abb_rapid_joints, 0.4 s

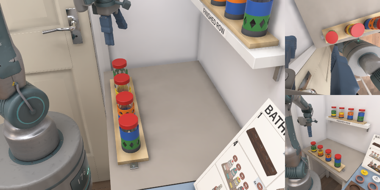R joints -58 -5 118 0 66 -107, 227 312 207, 1 1 -100, -26 -97 -1, 90. Torso joints 32. Camera 509 -570 639, -16 79 -59, 99 16 -5
MoveAbsJ [-57.9,-4.8,117.9,-0.1,66.4,-107.0], vmax, fine, tool0;
g_MoveTo 89.5;
Set_torso [32.5];

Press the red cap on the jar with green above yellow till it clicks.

MoveAbsJ [-59.4,-7.1,117.1,0.0,69.8,-105.5], vmax, fine, tool0;
g_MoveTo 90.0;
